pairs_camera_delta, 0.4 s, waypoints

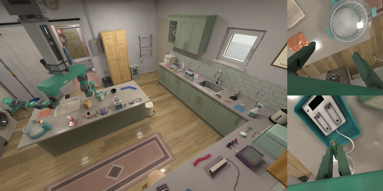R -1012 -59 2263, 3 78 62, 24 60 -76, 12. L -1693 254 1499, 4 78 63, -25 62 -75, 104. Base. Camera 2287, -4 -78 -63

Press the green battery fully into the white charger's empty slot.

R: position x=+74 y=+11 z=+12 rotation rx=-0.4 ry=-15.7 rz=-13.2 grip=-12 | L: position x=+0 y=+0 z=+0 | base forward=+0 left=+0 turn_left=+0.0
